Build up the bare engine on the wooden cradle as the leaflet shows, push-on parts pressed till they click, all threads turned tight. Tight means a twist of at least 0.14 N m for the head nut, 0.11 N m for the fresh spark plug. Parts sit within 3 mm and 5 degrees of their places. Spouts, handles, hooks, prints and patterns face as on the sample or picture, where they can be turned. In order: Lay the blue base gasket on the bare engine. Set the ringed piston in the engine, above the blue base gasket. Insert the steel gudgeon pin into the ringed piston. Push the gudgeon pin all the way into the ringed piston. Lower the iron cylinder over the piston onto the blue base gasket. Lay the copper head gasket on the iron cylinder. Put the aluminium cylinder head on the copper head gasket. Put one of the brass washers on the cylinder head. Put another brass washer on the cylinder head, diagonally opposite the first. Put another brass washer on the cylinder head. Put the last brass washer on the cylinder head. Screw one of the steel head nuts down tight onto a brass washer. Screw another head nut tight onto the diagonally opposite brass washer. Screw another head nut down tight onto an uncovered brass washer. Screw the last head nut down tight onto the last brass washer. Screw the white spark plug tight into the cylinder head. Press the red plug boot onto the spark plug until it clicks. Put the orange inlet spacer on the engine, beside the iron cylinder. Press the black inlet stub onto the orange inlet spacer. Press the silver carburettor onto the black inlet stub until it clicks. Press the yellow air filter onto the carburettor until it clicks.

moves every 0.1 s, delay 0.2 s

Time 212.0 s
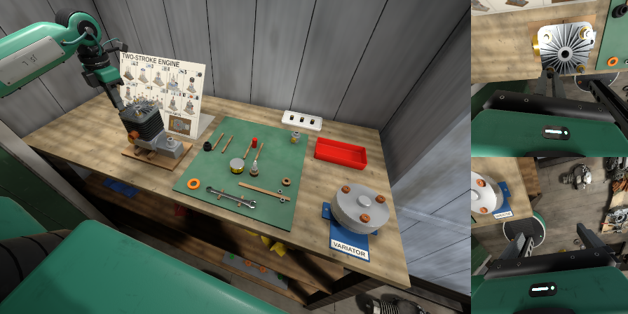C547 R632575269500600499593500463110e658544184 L407582382500600501567500426012e359548305 E522546

L500502501499556500500
L500502501500556500500e502496502
L501501501500556500500
L501501501500556500500
L501501500500556500500
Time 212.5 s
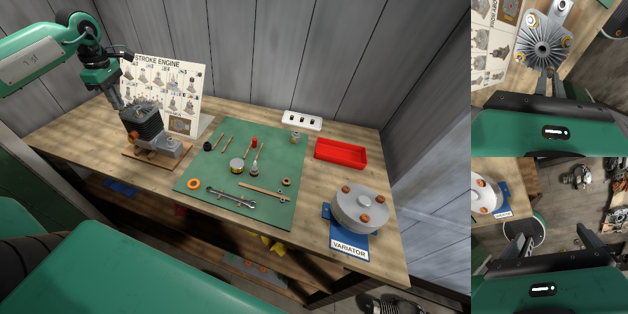C547 R632575269500600499593500463110e658544184 L407582383501600501485501401012e360548306 E522546

L501501500500556500500
L502501500500556500500
L502501500500556500500
L502501499500556500500e502496502
L502501499500552500510
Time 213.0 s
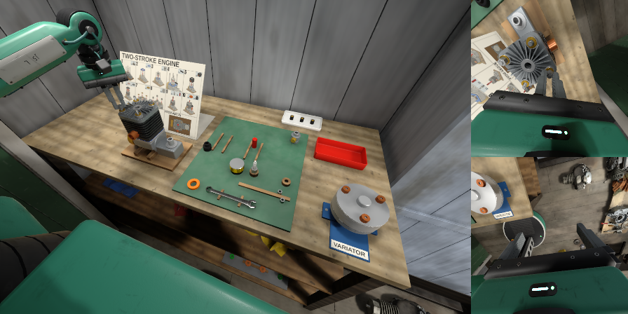C547 R632575269500600499593500463110e658544184 L407582384501600500405501468012e360548306 E522546

L501501499500534500500
L500500499500514500500
hold
L500498498500496500500
L500499498500477500500
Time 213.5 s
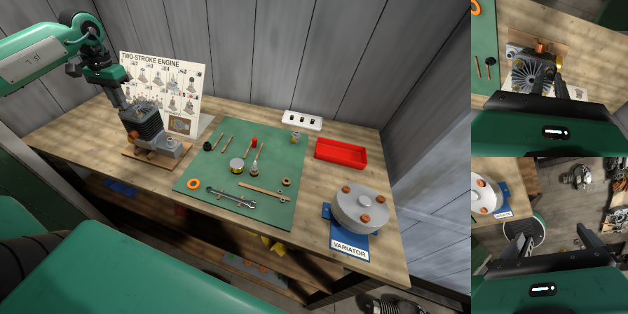C547 R632575269500600499593500463110e658544183 L408583384501600500404501527022e360548306 E522546

L500500498500457500500
L499500497500446500500
L499499497500444500500
L500498498500444500500
L500499498500444500500e501495500
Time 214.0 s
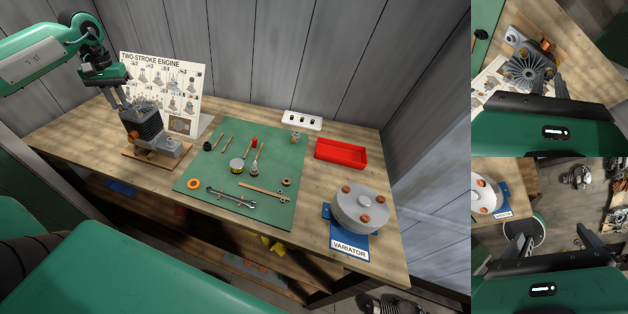C547 R632575269500600499593500463110e658544183 L408583383501600500403501477022e360548306 E522546

L500500499500444500500
L500499499500444500500
L500499499500444500500
L500499499500444500500
L500499499500444500500
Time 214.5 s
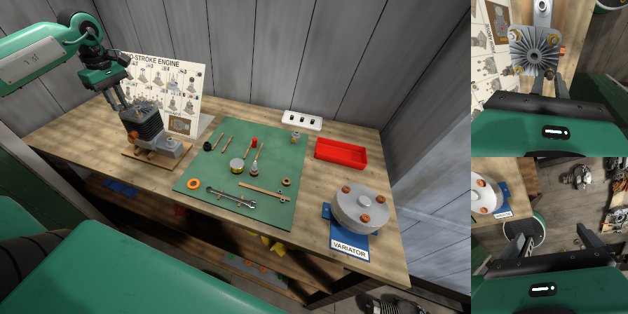C547 R632575269500600499593500463110e658544183 L408583383501600500477500403022e360548306 E522546

L499499499500444500500
L499499499500444501500
L500500498500443501500e501497501
L501499499501444500500
L500498499501444500500
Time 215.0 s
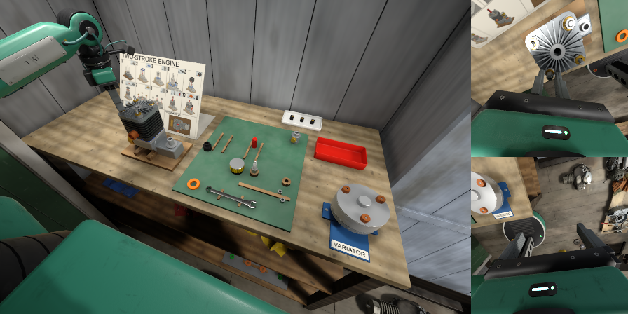C547 R632575269500600499593500463110e658544183 L408583383500600500570500428022e360548306 E522546

L499499499500444500500
L500499499500444500500
L500500499500444500500
L500499499500444500500e500497499
L500499499500443500500
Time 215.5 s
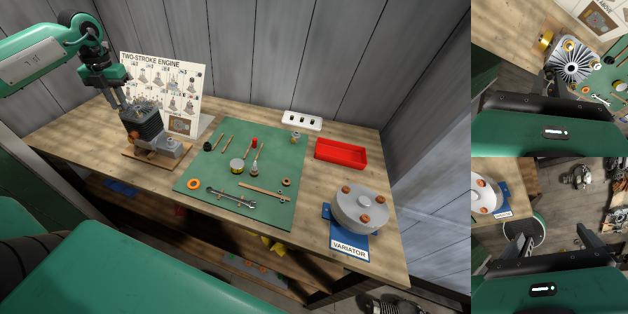C547 R632576269500600499593500463110e658544183 L408583383501600500599499511022e360548306 E522546

L500498499500443500500
L500500498500444500500
L500499499500444500500
L500499499500444500500
L500499499500448500500e501498501
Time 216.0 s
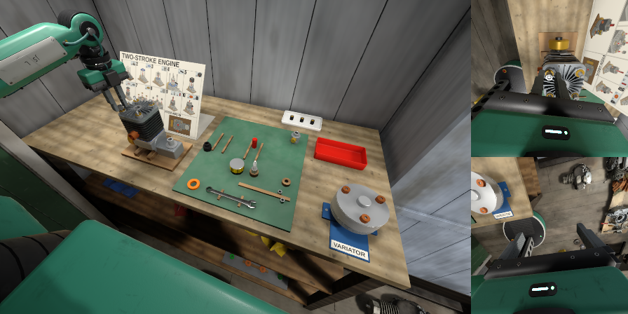C547 R632576269500600499593500463110e658544183 L408583383501600500544500590022e360548306 E522546

L500499499500466500500
hold
hold
L500499499500500500478
hold
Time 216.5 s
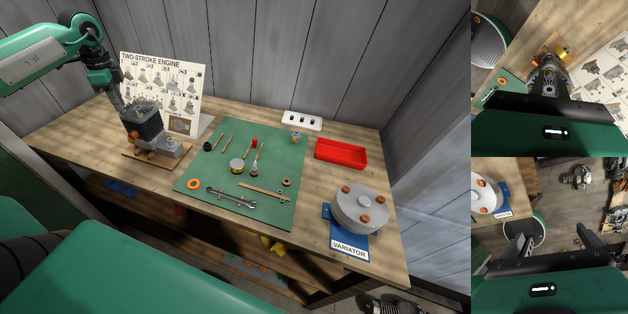C547 R632576269500600499593500463110e658544183 L408583383501600500475500597022e360548306 E522546

hold
hold
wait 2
L500499499501522500500
L500499499501545500500
L499499499500556500500
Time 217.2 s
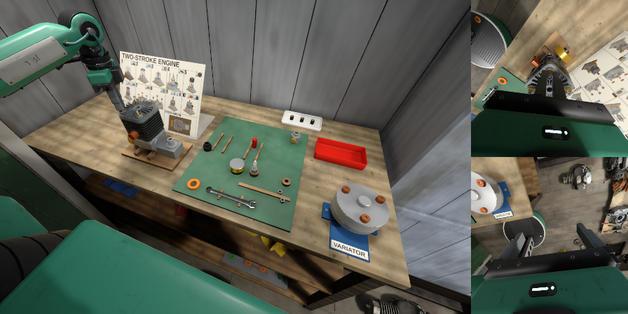C547 R632576269500600499593500463110e658544183 L408583383501600500477500597012e360548306 E522546

L500499499500556500500e501498501
L500499499501556500500
L500499500500556500500
L500499500500556500500
L500499500501556500500
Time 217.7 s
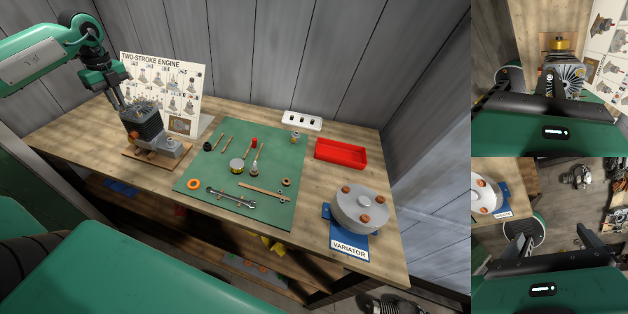C547 R632576269500600499593500463110e658544183 L408583383501600500569499573012e360548306 E522546

L500499500501556500500e500498499
L500499500500556500500
L500499500500556500500
L500499500500556499500
L500499500500556499500
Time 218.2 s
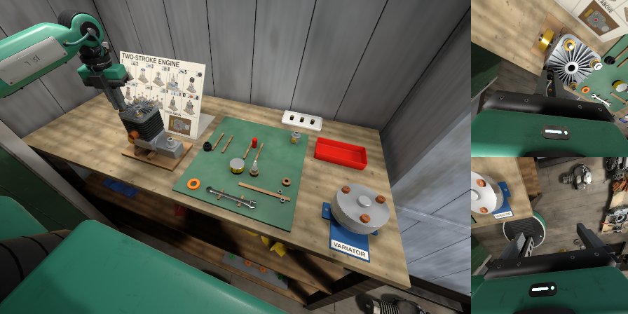C547 R632575269500600499593500463110e658544184 L408583383500600500598500481012e360548306 E522546

L500499500500556499500
L501499500500556499500e500497499
L501499500500556500500
L501499500500556500500
L501499499500556499500
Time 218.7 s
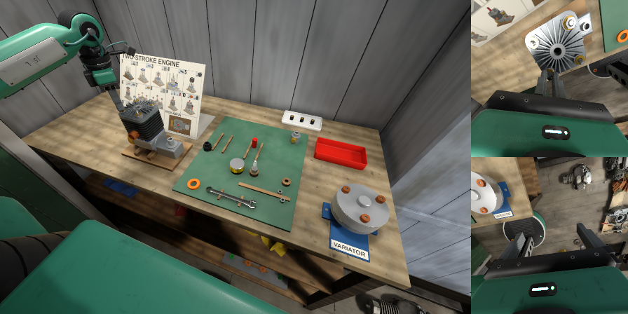C547 R632575269500600499593500463110e658544184 L408583383500600500537500407012e360548306 E522546

L501499499500556499500
L501499499500556500500
L501499499500556500500
L501499499500557500500e501496500
L501499499499557500500
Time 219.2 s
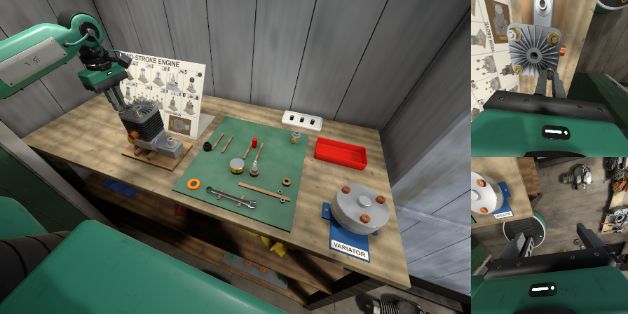C547 R632575269500600499593500463110e658544183 L408583383500600501442501419012e360549306 E522546

L501499499499556500500
L501499499500556500500
L500499499500552500510
L500499499500534500500
hold
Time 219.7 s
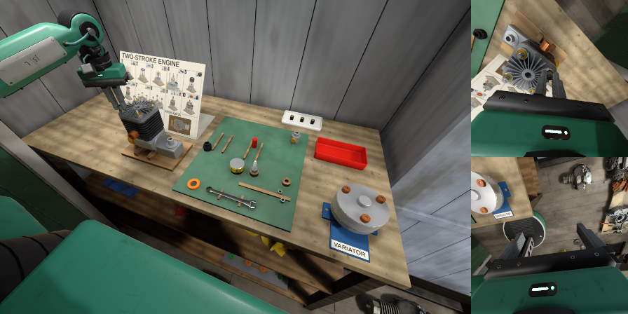C547 R632575269500600499593500463110e658544183 L408583383501600501400501506014e360548306 E522546

L500499498500502500500
L500499498500496500500
L500499499500478500500
L500499499500457500500
L500499499500446500500
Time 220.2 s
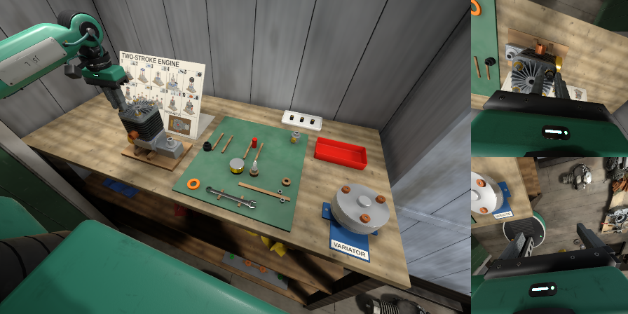C547 R632575269500600499593500463110e658544183 L408583383501600500403501524022e360548306 E522546

L500499499500444500500e501495500
L500499499500444500500
L500498499500444500500
L499500499500444500500
L499499499500444500500
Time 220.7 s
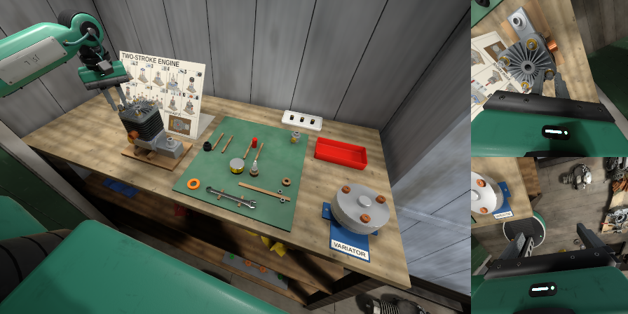C547 R632575269500600499593500463110e658544183 L408583383501600500420501440022e360547306 E522546

L500500498500444500500
L500499498501443500500
L500499499501443500500
L500499499500444500500e501497501
L500499499500444500500
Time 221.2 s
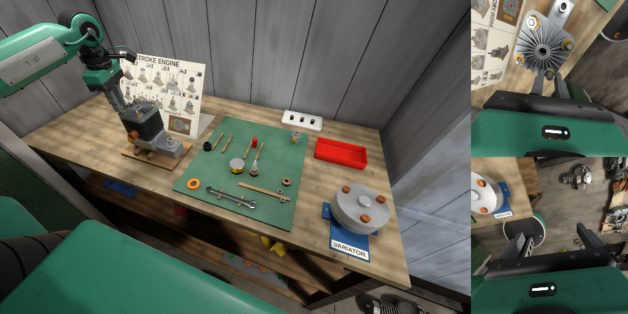C547 R632575269500600499593500463110e658544183 L408583383501600500518500402022e360549306 E522546

L500498499500444500500
L500499499500444500500
L500499499500444500500
L500499499500444500500e501498501
L500499499500444500500
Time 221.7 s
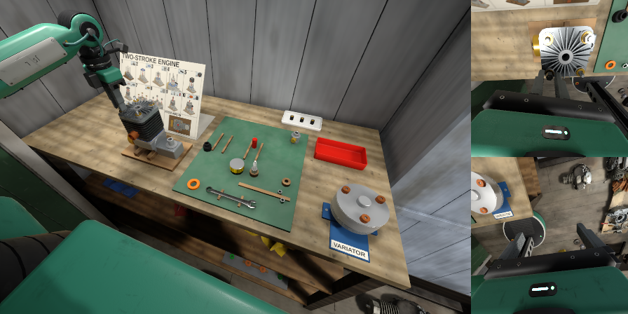C547 R632576269500600499593500463110e658544183 L408583383501600500589499453022e360548306 E522546

L500499499501444500500
L500499499500444501500
L500499499500444500500
L500499499500444500500e501496500
L499500498500443500500
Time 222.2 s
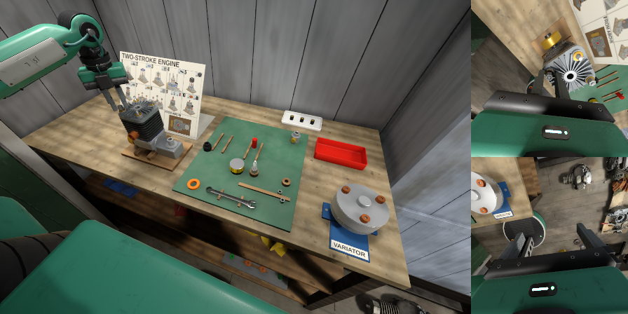C547 R632576269500600499593500463110e658544183 L408583383500600500581500558022e360548306 E522546

L500498499500443500500
L500499499500444500500
L500499499500448500500
L500499499500466500500
hold
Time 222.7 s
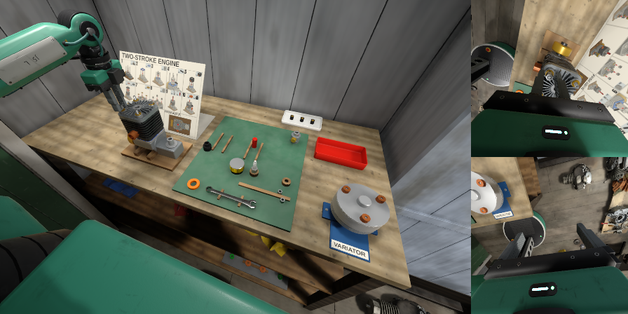C547 R632575269500600499593500463110e658544183 L408583383501600500494500600022e360548306 E522546

hold
L500499499500500500478
hold
hold
hold
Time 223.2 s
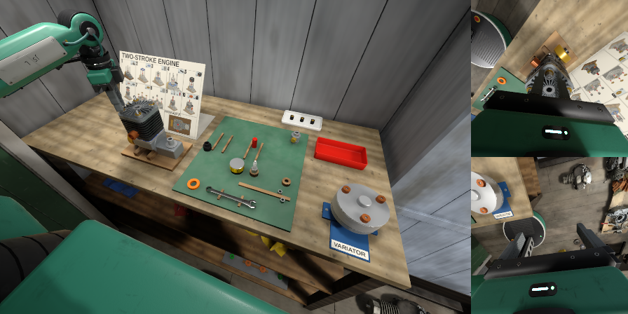C547 R632575269500600499593500463110e658544183 L408583383501600500474500597022e360548306 E522546

hold
hold
L500499499500522500500
L500499499500545500500
L500499499500556500500e501497501
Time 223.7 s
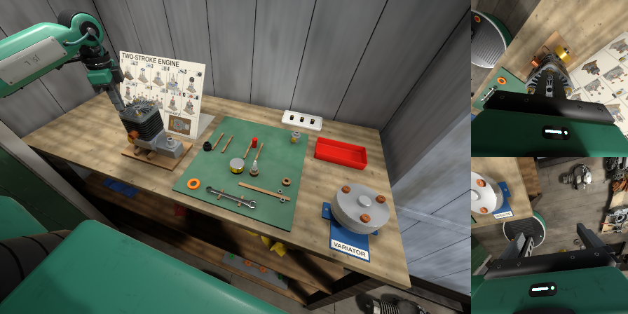C547 R632575269500600499593500463110e658544184 L408583383501600500476500597012e360548306 E522546

L500499499501556500500
L500499499501556500500
L500499500500556500500
L500499500500556500500
L500499500500556500500
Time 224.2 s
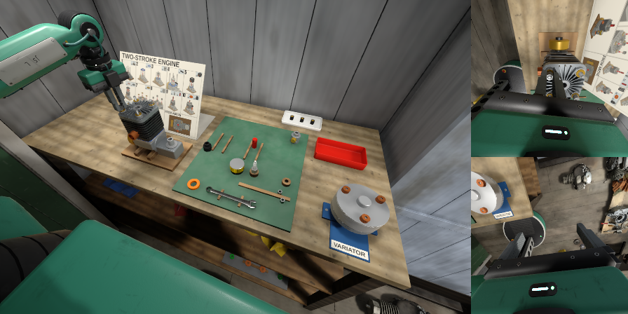C547 R632575269500600499593500463110e658544183 L408583383500600500568500573012e360548306 E522546

L500499500500556500500e500497499
L500499500500556500500
L500499500500556500500
L500499500500556500500
L500499500500557500500
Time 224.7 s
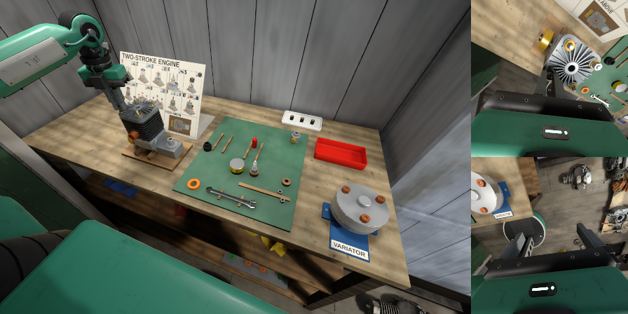C547 R632576269500600499593500463110e658544184 L408583383500600500598500482012e360548306 E522546

L500499500500557500500
L501499500500556500500e501498501
L501499500500556500500
L501499500500556499500
L501499499500556500500
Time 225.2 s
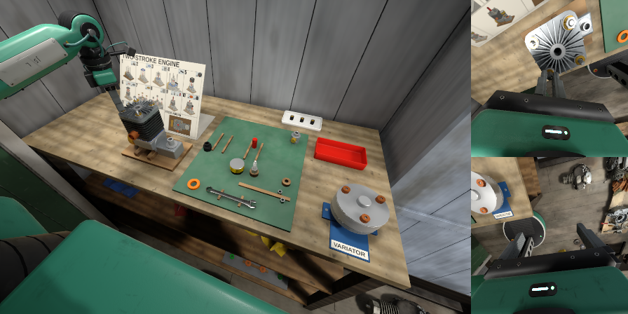C547 R632576269500600499593500463110e658544184 L408583383500600500537500407012e360548306 E522546

L501499499500556500500
L501499499500557500500e501496500
L501499499500556500500
L501499499500556500500
L501499499500556500500
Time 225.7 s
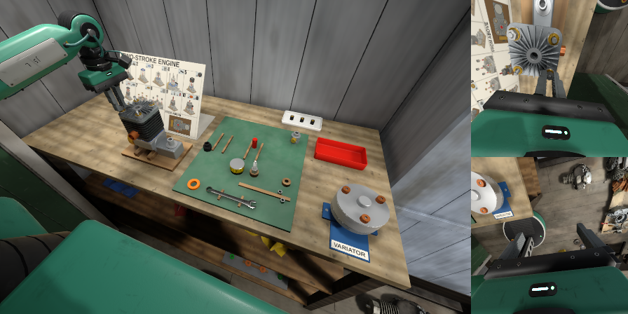C547 R632575269500600499593500463110e658544183 L408583383500600501450501413012e360548306 E522546

L501499499500557500500
L501499499500556500500
L501499499500552500510
L500499499500534500500
hold
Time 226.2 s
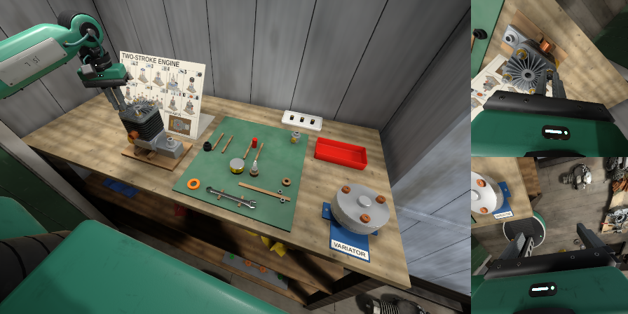C547 R632575269500600499593500463110e658544183 L408583383501600501400501496012e360549306 E522546

L500499498500502500500
L500499498500496500500
L500499499500478500500
L500499499500457500500e501495500
L500499499500446500500
